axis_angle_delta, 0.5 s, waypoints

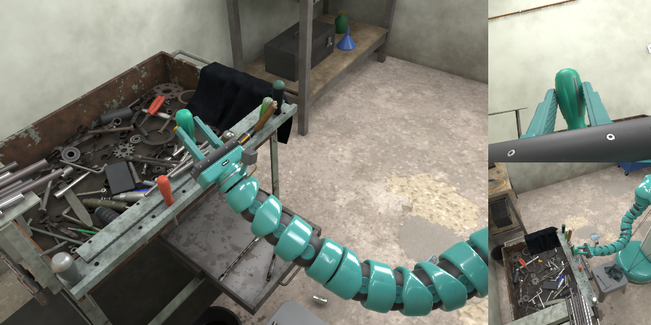R 796 48 625, 84 -6 54, -7 -100 0, 34. Camera 261 433 1136, 51 -51 -69, -76 -65 -8

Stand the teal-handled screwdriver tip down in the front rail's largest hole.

position: 0.5 -0.2 -1.0; rotation: -0.43 0.89 0.13 0.2; gripper: 2.8
